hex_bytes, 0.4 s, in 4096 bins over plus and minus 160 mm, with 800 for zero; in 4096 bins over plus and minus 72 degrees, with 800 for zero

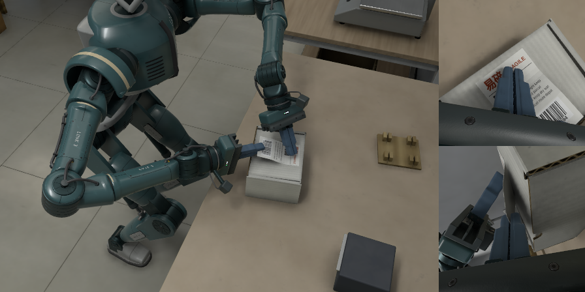R 114 900 852, 90 14 41, -17 99 3, 0. L 200 902 848, 30 81 -50, -86 0 -51, 1. Base. Camera 1001, 1 72 69, 100 -1 0

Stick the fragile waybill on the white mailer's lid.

7F97E67F9800800800E1B800800800800800800F36800800800
